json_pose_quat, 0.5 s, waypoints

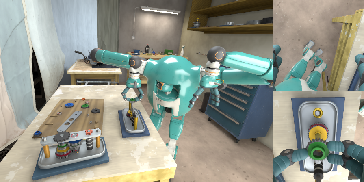R 363 -153 133, 1 0 -100, -64 77 -1, 29, tips 0 -25 130, 12 21 131, -12 21 131. L 358 231 218, 0 0 -100, 69 -73 0, 126, tips 0 75 145, 12 -74 147, -12 -74 147. Base. Camera 1079 185 503, -85 -38 -36, -43 90 7
{"right": {"position": [0.363, -0.153, 0.133], "rotation": [0.007, -0.338, 0.941, -0.001], "gripper": 0.029, "thumb": [0.000, -0.025, 0.130], "index": [0.012, 0.021, 0.131], "middle": [-0.012, 0.021, 0.131]}, "left": {"position": [0.358, 0.231, 0.218], "rotation": [0.002, -0.929, -0.369, -0.001], "gripper": 0.126, "thumb": [0.000, 0.075, 0.145], "index": [0.012, -0.074, 0.147], "middle": [-0.012, -0.074, 0.147]}, "base": [0.000, 0.000, 0.000]}

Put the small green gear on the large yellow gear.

{"right": {"position": [0.364, -0.152, 0.119], "rotation": [0.012, -0.325, 0.945, -0.019], "gripper": 0.014, "thumb": [0.000, -0.014, 0.124], "index": [0.012, 0.013, 0.127], "middle": [-0.012, 0.013, 0.127]}}
